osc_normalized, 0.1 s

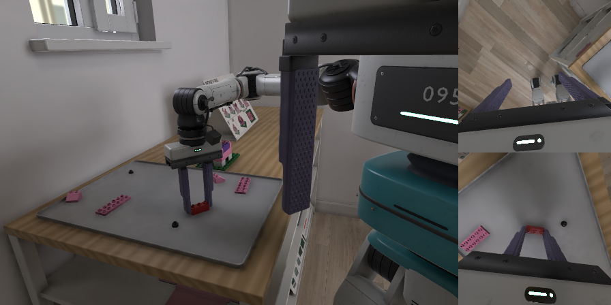R 357 -396 23, 0 0 -100, 100 3 0, 46. L 428 104 263, 0 0 -100, 0 -100 0, 128. Base. Camera 582 201 386, -44 -83 -34, -88 48 -3

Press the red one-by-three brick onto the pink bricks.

[-0.030, -0.043, 0.024, 0.000, 0.000, -0.043, 0.43, 0.000, 0.000, 0.000, 0.000, 0.000, 0.000, -1.00, 0.000, 0.000, 0.000]
